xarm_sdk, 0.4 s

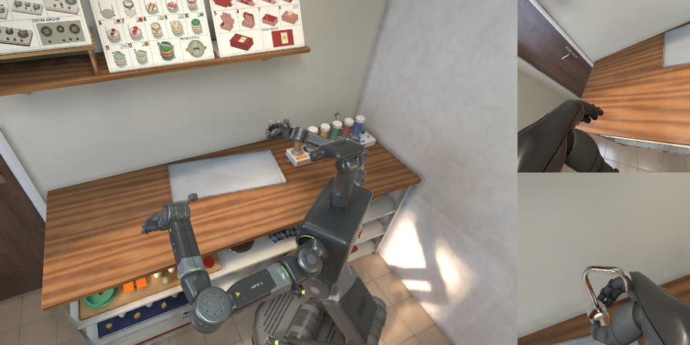R 567 -541 1013, 77 29 -57, 41 -91 10, 31, tips 15 23 124, 24 69 126, 6 68 125, -10 43 56, -22 42 51. L 510 338 1110, 0 0 -100, -100 0 0, 96, tips 15 12 123, 21 -106 124, 4 -106 125, -13 -107 122, -28 -104 102. Base. Camera -106 778 2064, 35 -65 -68, -86 -51 4
right.set_servo_cartesian([566.8, -541.3, 1013.2, 170.4, -54.4, 32.4])
right.set_gripper_position(272)
right.move_thumb(14.7, 22.9, 124.2)
right.move_index(23.8, 69.4, 125.7)
right.move_middle(6.2, 67.8, 124.9)
right.move_ring(-10.1, 42.8, 55.9)
right.move_little(-21.8, 41.7, 51.1)
left.set_servo_cartesian([510.4, 338.5, 1109.5, 179.9, 0.0, -90.0])
left.set_gripper_position(850)
left.move_thumb(15.1, 12.0, 123.1)
left.move_index(21.1, -105.7, 124.2)
left.move_middle(4.0, -106.2, 125.3)
left.move_ring(-12.5, -106.9, 121.5)
left.move_little(-28.1, -104.4, 102.2)
base.move(0.0, 0.0, 0.0)

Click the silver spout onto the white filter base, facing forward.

right.set_servo_cartesian([515.4, -636.8, 1056.1, 170.4, -54.0, 19.3])
right.set_gripper_position(140)
right.move_thumb(17.2, 47.5, 116.5)
right.move_index(22.4, 56.4, 122.2)
right.move_middle(5.4, 56.7, 120.9)
right.move_ring(-10.3, 42.8, 55.9)
right.move_little(-21.6, 42.1, 51.2)
left.set_servo_cartesian([509.9, 338.3, 1109.9, 179.9, 0.0, -90.0])
base.move(0.1, 0.1, 0.0)
